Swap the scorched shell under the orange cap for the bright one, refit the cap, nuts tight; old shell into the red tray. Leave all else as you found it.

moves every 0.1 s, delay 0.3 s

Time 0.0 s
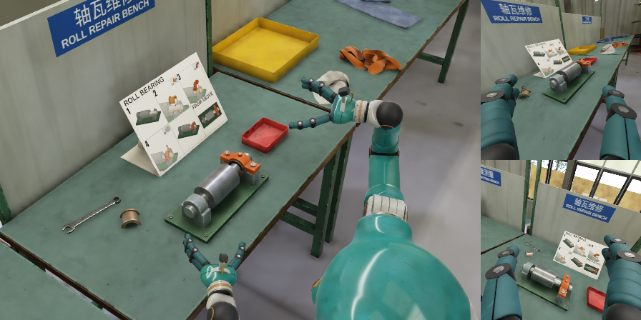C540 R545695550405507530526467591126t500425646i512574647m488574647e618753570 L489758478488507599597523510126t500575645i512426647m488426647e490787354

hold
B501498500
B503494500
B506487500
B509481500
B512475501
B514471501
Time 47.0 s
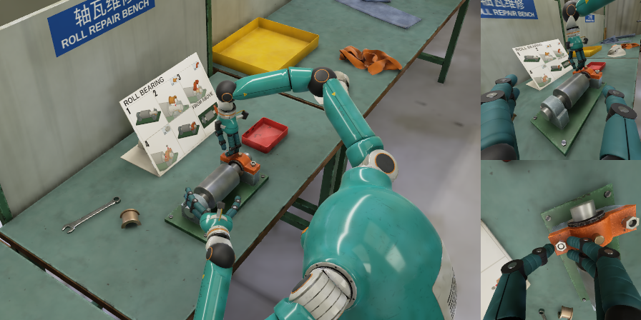C540 R494779604500600500543500410018t500482646i512517647m488517646e567706599 L486758522487507599597523511126t500575645i512426647m488426647e487787398

R500501500500560500500
R500502500500557500500e498496497
R500503500500546500500
R500504501500532500500
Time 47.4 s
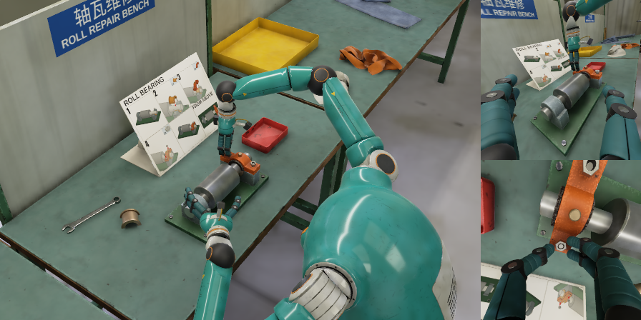C540 R494779604500600500457500410018t500482646i512517647m488517646e566703597 L486758522487507599597523511126t500575645i512426647m488426647e487787398

R500502500500516500500
hold
hold
R500500500500500500500
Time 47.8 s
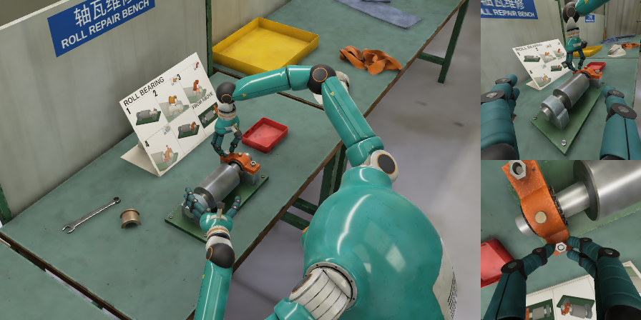C540 R494780604500600500413500450018t500482646i512517647m488517646e565702596 L486758522487507599597523511126t500575645i512426647m488426647e487787398

hold
Rt500505500i500496500m500497501
Rt500506500i500495500m500496501
R500500500500499500500t500506500i500495500m500496500
Rt500500499i500495500m500494500
Ri500495500m500494500
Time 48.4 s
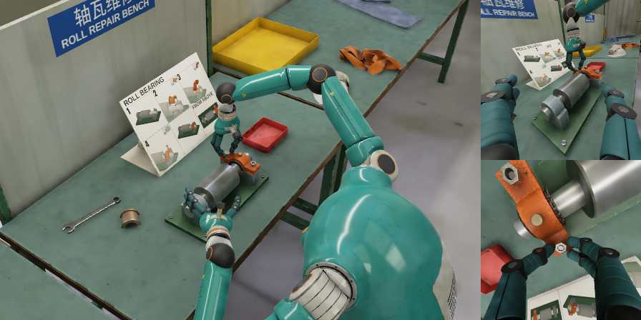C540 R494780604500600500412500452015t500483646i512516647m488516647e565702596 L486758522487507599597523511126t500575645i512426647m488426647e487787398

Ri500495500m500499500
Ri500494500
Rt500503499i500499499m500496498
R500500501500499500500t500506498i500497498m500493498
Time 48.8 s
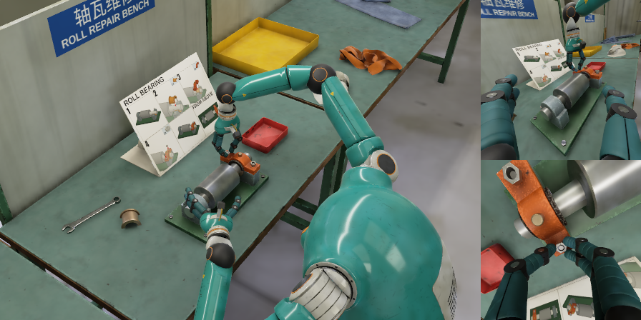C540 R494780604500600500413500451010t500483646i512510647m488511648e565702596 L486758522487507599597523511126t500575645i512426647m488426647e487787398

R500500501500492500500t500507498
R500500500500482500500i500496498
R500501500500466500500e504511508
R500501500500452500500i500495498
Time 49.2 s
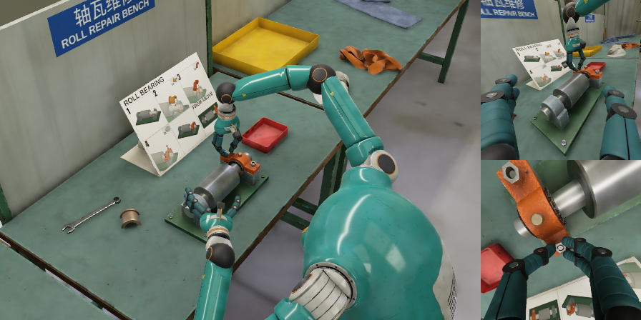C540 R494780604500600500415500447008t500484645i512509647m488510647e565702596 L486758522487507599597523511126t500575645i512426647m488426647e487787398

R500500501500445500500t500507497
R500500500500443500500m500494498e502506504
R500501500500443500500t500508497i500494498
R500501500500443500500t500506498i500496498m500495498
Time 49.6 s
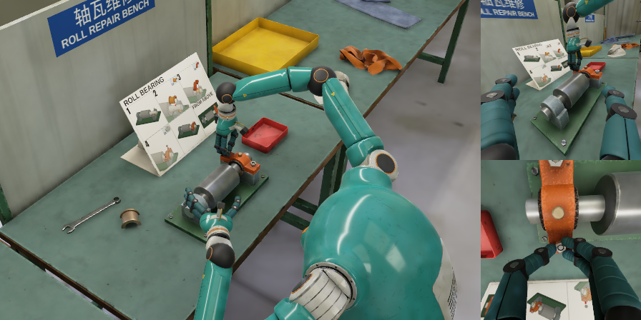C540 R494780604500600500464500407007t500485645i512509646m488509647e566706598 L486758522487507599597523511126t500575645i512426647m488426647e487787398

R500501500500443500500t500504499i500497499m500496499e502505503
R500501500500443500500
R500501500500443500500
R500501500501443500500e502505503
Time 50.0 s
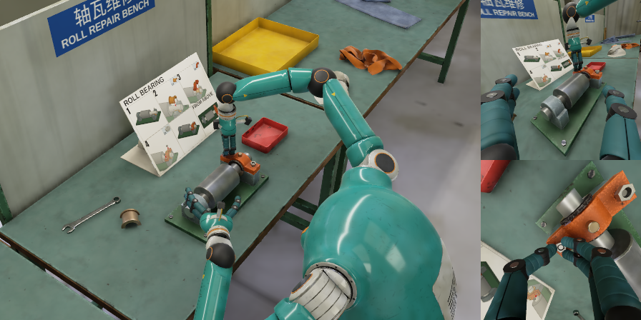C540 R494780604500600500546500411006t500485645i512509646m488509647e567708600 L486758522487507599597523511126t500575645i512426647m488426647e487787398

R500501500501444500500
R500501501500443499500
R500501501500443499500
R500501500500444500500
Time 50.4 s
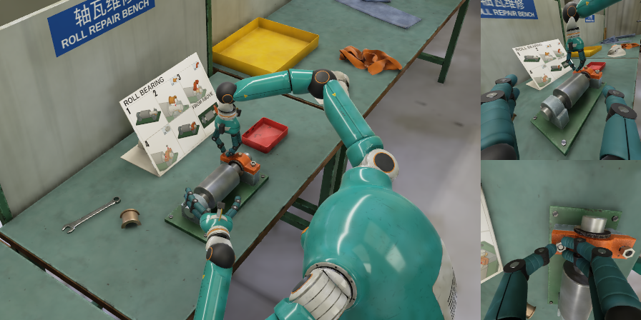C540 R494780604500600500597500476006t500485645i512509646m488509647e567710601 L486758522487507599597523511126t500575645i512426647m488426647e487787398

R500501500500443500500
R500501501500443500500e501506503
R500501500500443500500
R500501500500444500500
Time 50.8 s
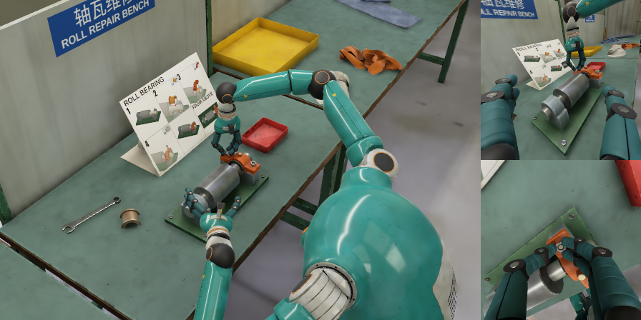C540 R494780604500600500583500556006t500485645i512509646m488509647e567710601 L486758522487507599597523511126t500575645i512426647m488426647e487787398

R500501500500443500500
R500501500500443500500e500504502
R500501500500443500500
R500501500500443500500e500507503
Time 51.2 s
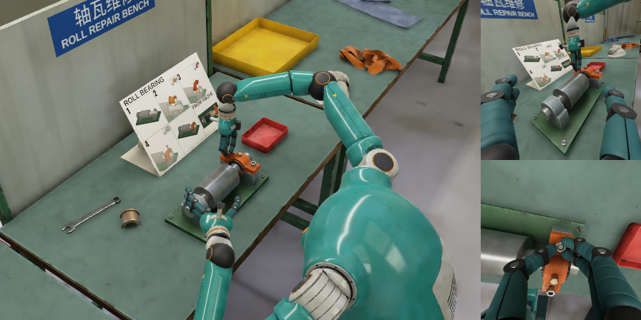C540 R494780604500600500513500599006t500485645i512509646m488509647e568712602 L486758522487507599597523511126t500575645i512426647m488426647e487787398

R500501500500443500500
R500501500500446500500
R500501500500466500500
hold
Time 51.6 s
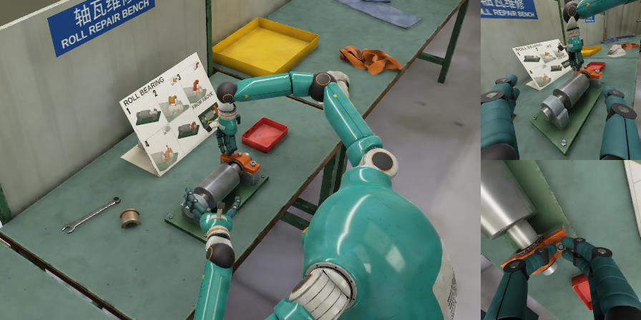C540 R494780604499600500434500575006t500485645i512509646m488509647e568714603 L486758522487507599597523511126t500575645i512426647m488426647e487787398

hold
hold
Rt500502499i500498499m500498499
R500499500t500501500i500499500m500499500
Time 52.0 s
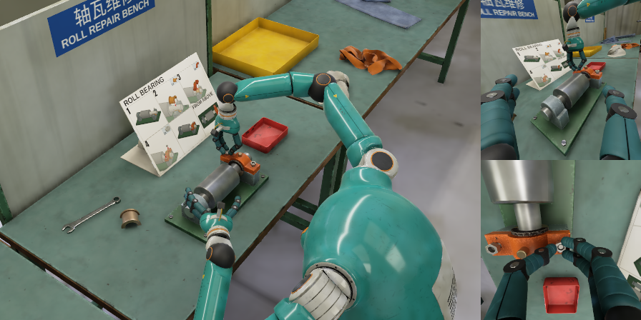C540 R494780604499600500415500552006t500485645i512509646m488509647e568714603 L486758522487507599597523511126t500575645i512426647m488426647e487787398

R500498500500507500500t500498500i500502500m500502500
R500497500500517500500t500497500i500503500m500503500
R500498500500535500500t500496500i500505500m500505500
R499499500500551500500t500496500i500507500m500508500e499499499
R500499500500558500500t500499500i500506500
R500500500500560500500
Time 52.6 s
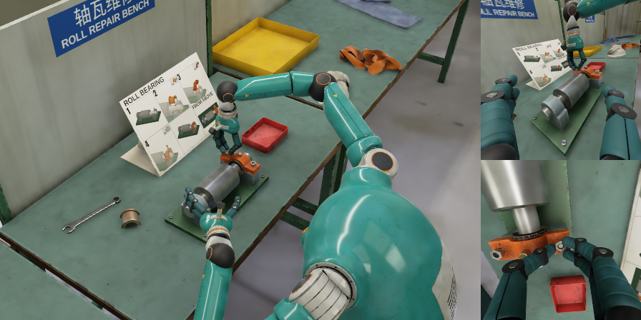C540 R494779604500600500432500574012t500482645i512511646m488512647e568713603 L486758522487507599597523511126t500575645i512426647m488426647e487787398

R500499499500560500500e499498499
R500500499500560500500
R500501500500561500500
R499500500500560500500m500500499
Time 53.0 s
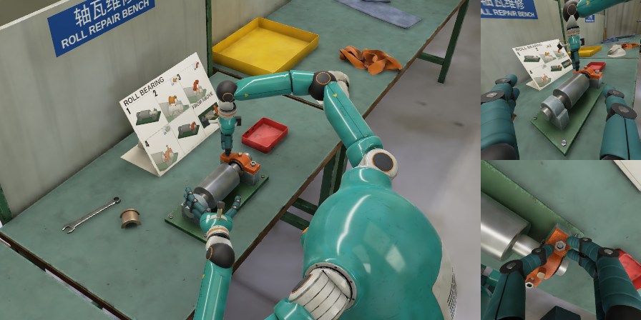C540 R494779604500600500513500599019t500481645i512517646m488518647e568712602 L486758522487507599597523511126t500575645i512426647m488426647e487787398

R499499500500560500500e499497498
R500500500500560500500
R501501501500560500500
R500500500500560500500e500496498
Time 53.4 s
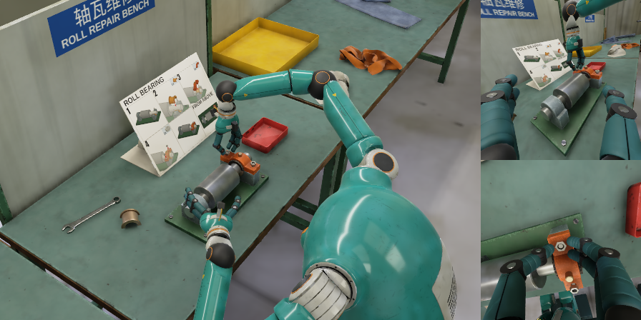C540 R494779604500600500586500551019t500481645i512517646m488518646e567710601 L486758522487507599597523511126t500575645i512426647m488426647e487787398

R500500500500560500500
R500500500500560500500
R500500500500559500500e500496498
R500500500500560500500
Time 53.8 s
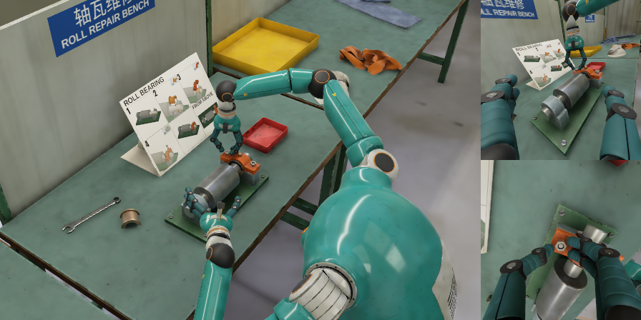C540 R494779604500600500594500465019t500481645i512517646m488518646e567709600 L486758522487507599597523511126t500575645i512426647m488426647e487787398

R500500500500560500500
R500500499500561500500e500495497
R500500500500560500500
R500500500500559500500
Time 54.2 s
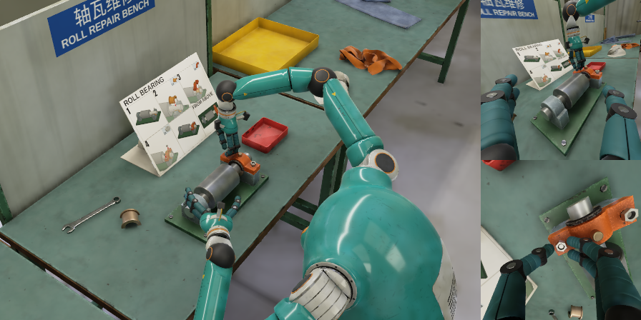C540 R494779604500600500532500405019t500481645i512517646m488518646e567706599 L486758522487507599597523511126t500575645i512426647m488426647e487787398

R500500500500560500500e499495497
R500502500500558500500
R500504500500546500500
R500503500500530500500
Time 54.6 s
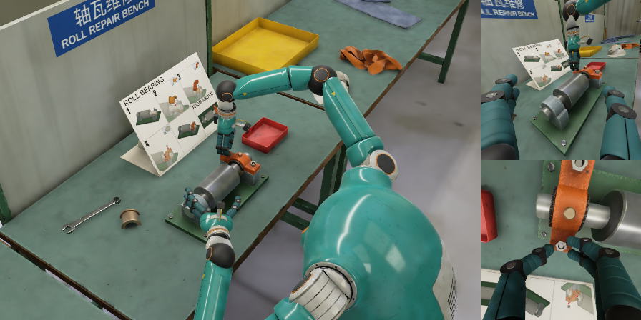C540 R494779604500600500446500416019t500481645i512517646m488518646e566704597 L486758522487507599597523511126t500575645i512426647m488426647e487787398

R500502500500516500500
hold
hold
hold
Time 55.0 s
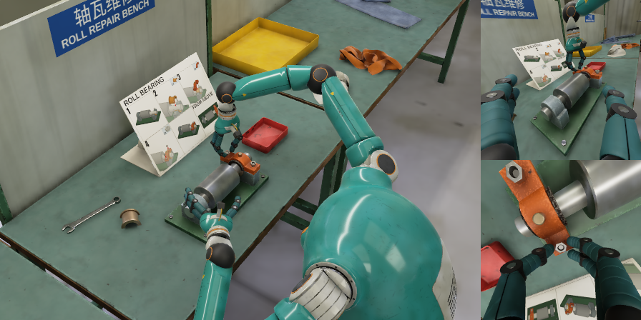C540 R494780604500600500412500452019t500481645i512517646m488518646e566702596 L486758522487507599597523511126t500575645i512426647m488426647e487787398

Rt500505500i500495500m500496500
hold
hold
Rt500499500i500495500m500496500
Ri500495500m500496500
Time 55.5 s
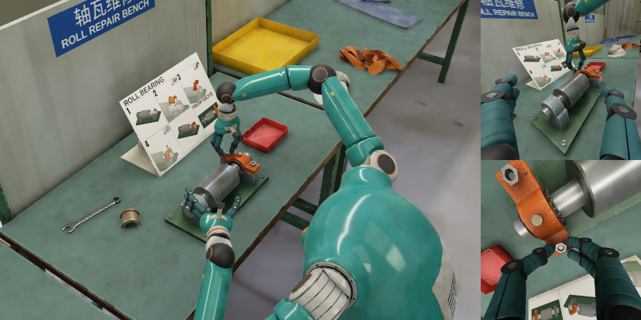C540 R494780604500600500412500452014t500484645i512514647m488516646e566702596 L486758522487507599597523511126t500575645i512426647m488426647e487787398

Ri500495500m500496500
Rt500501500i500499500m500501500
R500500500500499500500t500505499i500498499m500499500
R500500500500492500500t500508497i500496498m500496498
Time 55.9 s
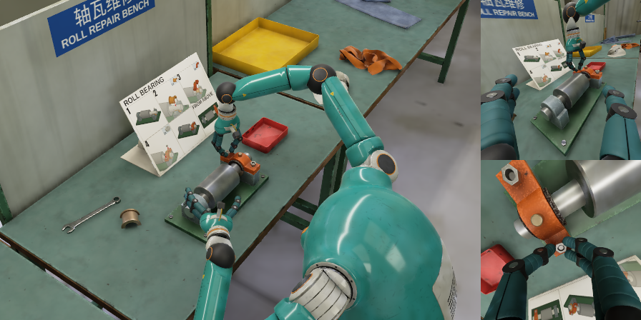C540 R494780604500600500412500452011t500483646i512510647m488512647e566702596 L486758522487507599597523511126t500575645i512426647m488426647e487787398

R500500500500482500500t500508497i500495497m500495498e502505504
R500500500500465500500t500508497i500494498m500494498
R499500501500451500500
R499500500500445500500
R500500500500444500500t500508497i500494498m500494498e502506504
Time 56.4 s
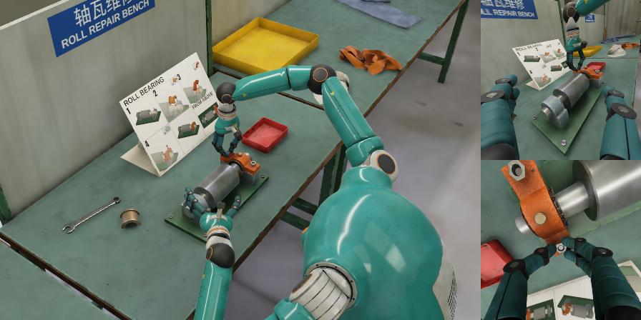C540 R494780604500600500423500436008t500485645i512509646m488512646e566704597 L486758522487507599597523511126t500575645i512426647m488426647e487787398

R500500500500443500500m500495498
R500501500500442500500
R500501500500442500500e501507504
R500501500500443500500
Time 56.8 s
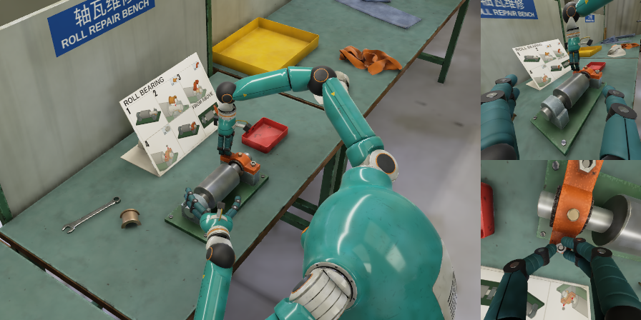C540 R494780604500600500493500400007t500485645i512508646m488511646e567706599 L486758522487507599597523511126t500575645i512426647m488426647e487787398

R500501500500443500500
R500501500500443500500
R500501500500443500500e501505503
R500501500501443500500
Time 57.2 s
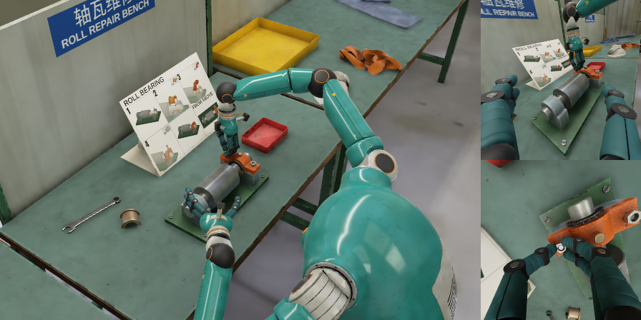C540 R494780604500600500571500430007t500486645i512508646m488511646e567708600 L486758522487507599597523511126t500575645i512426647m488426647e487787398

R500501500501443500500
R500501500500443499500e501507503
R500501500500443499500
R500501500500443500500
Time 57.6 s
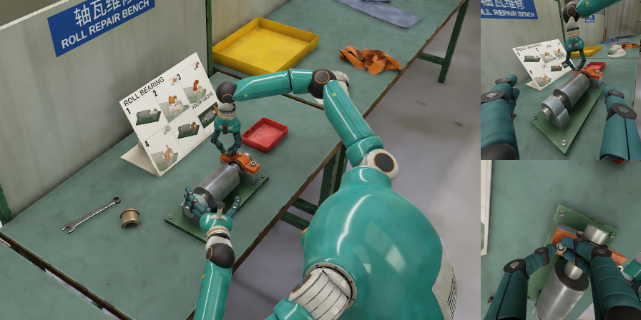C540 R494780604500600500600500507007t500486645i512508646m488511646e567709601 L486758522487507599597523511126t500575645i512426647m488426647e487787398

R501501500500444500500
R501501500500444500500e502505503
R500501500500443500500
R500501500500442499500
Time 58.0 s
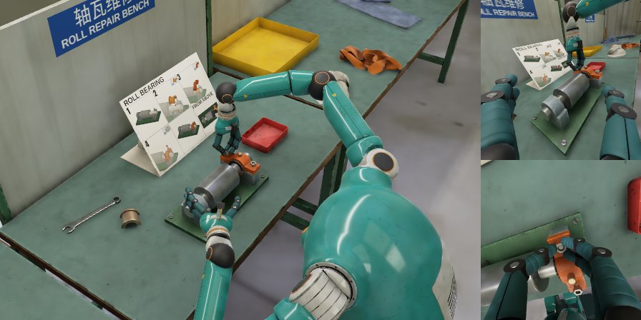C540 R494780604500600500561500579007t500486645i512508646m488511646e568711602 L486758522487507599597523511126t500575645i512426647m488426647e487787398

R500501501500442499500
R500502501500443500500e501504502
R501501501500443500500
R500501501500447500500e501505502
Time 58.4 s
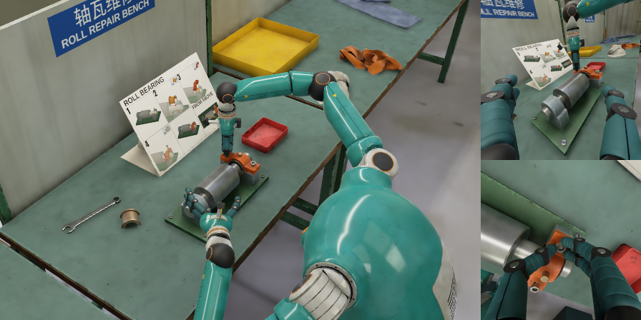C540 R494780604500600500481500598007t500486645i512508646m488511646e568713602 L486758522487507599597523511126t500575645i512426647m488426647e487787398

R500502501500467500500
R500502501500488500500
hold
R500502501500500500500
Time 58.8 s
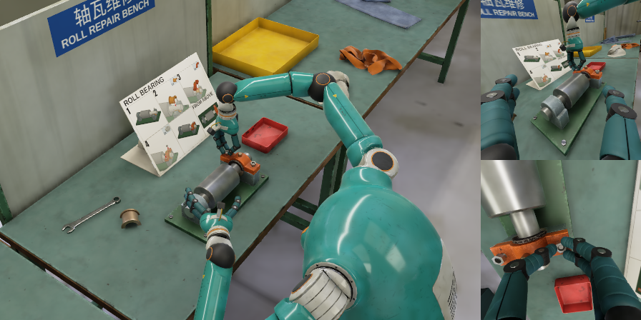C540 R494780604500600500417500556007t500485645i512508646m488510646e568715603 L486758522487507599597523511126t500575645i512426647m488426647e487787398

hold
R500501501t500506498i500496498m500497499
Rt500502499i500499499m500499499
R500500501500502500500t500499500i500501500m500501500
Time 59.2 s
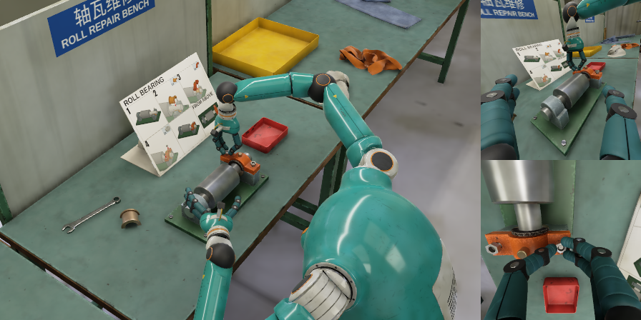C540 R494780604500600500414500551006t500486645i512508646m488510646e568714603 L486758522487507599597523511126t500575645i512426647m488426647e487787398

R500498501500508500500t500498500i500502500m500502500
R500497501500517500500t500497500i500503500m500503500
R500498500500535500500t500497500i500504500m500504500
R500499499500551500500t500498500m500503500e501497499
R500499499500558500500t500501500i500503500
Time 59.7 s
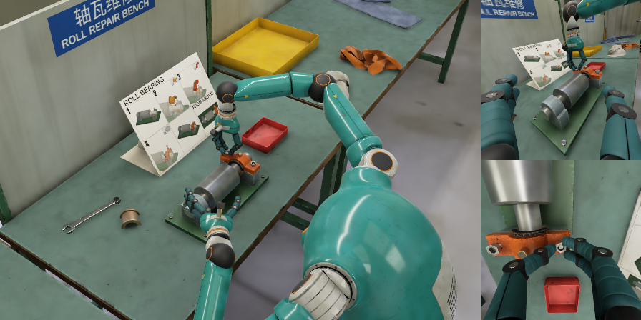C540 R494779604500600500419500558010t500484645i512510646m488512646e568714603 L486758522487507599597523511126t500575645i512426647m488426647e487787398

R500500500500560500500t500501500i500505500m500502500
R499500500500560500500m500502501e499499499
R499500500500560500500t500499500
R500500500500560500500
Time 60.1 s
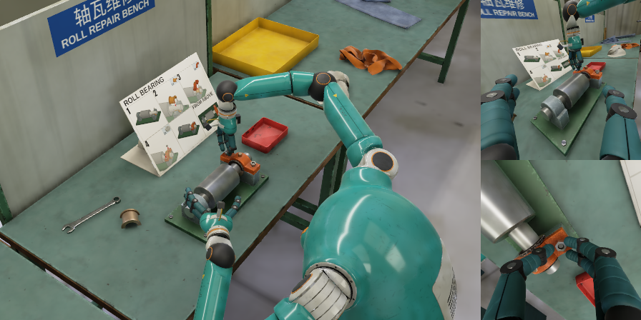C540 R494779604500600500480500598015t500482645i512514646m488515646e568712602 L486758522487507599597523511126t500575645i512426647m488426647e487787398

R500499500500560500500m500501500
R500500500500560500500e500498499
R500500500500560500500
R501500500500560500500
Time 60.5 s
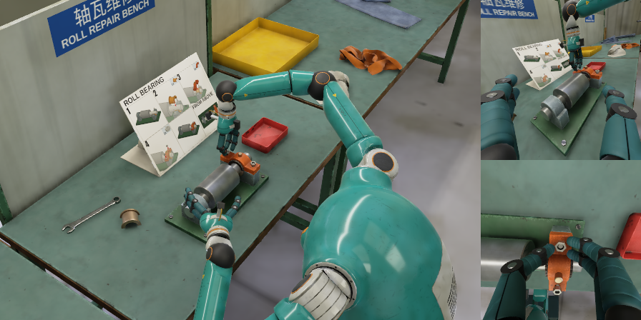C540 R494779604500600500564500577018t500482645i512517646m488517647e568710601 L486758522487507599597523511126t500575645i512426647m488426647e487787398

R500500500501560500500
R500500500500561500500e500496498
R500500500500560500500
R500500500500560500500e499497498
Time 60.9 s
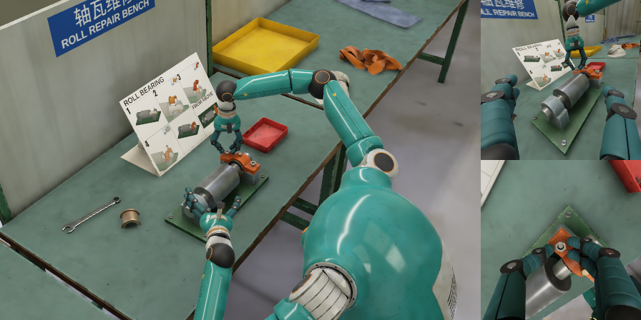C540 R494779604500600500600500499019t500481645i512517646m488518646e567709600 L486758522487507599597523511126t500575645i512426647m488426647e487787398

R499500500500560500500
R500500500500560500500
R500500500500560500500e500496498
R500500500500560500500
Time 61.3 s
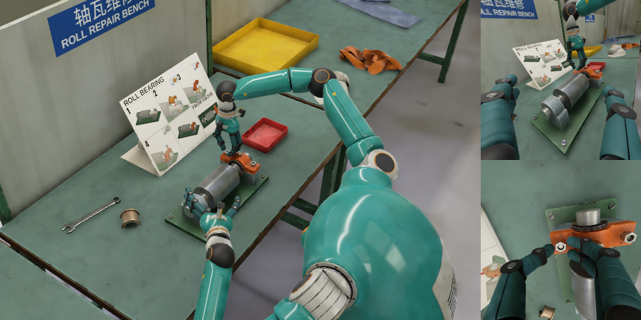C540 R494779604500600500561500421019t500481645i512517646m488518646e567707599 L486758522487507599597523511126t500575645i512426647m488426647e487787398

R500501500500560500500
R500501500500560500500e499496497
R500502500500558500500
R500503500500546500500
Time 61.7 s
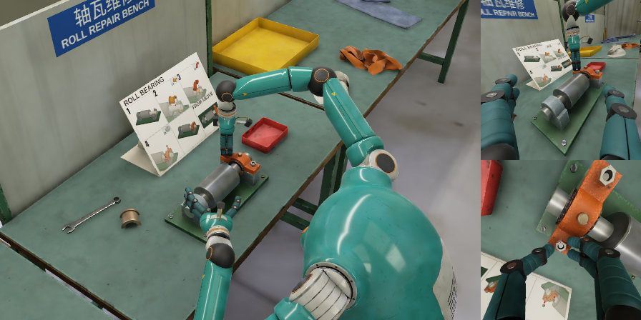C540 R494779604500600500477500403019t500481645i512517646m488518646e566705598 L486758522487507599597523511126t500575645i512426647m488426647e488787398

R500503500500531500500
R500502500500516500500
hold
hold
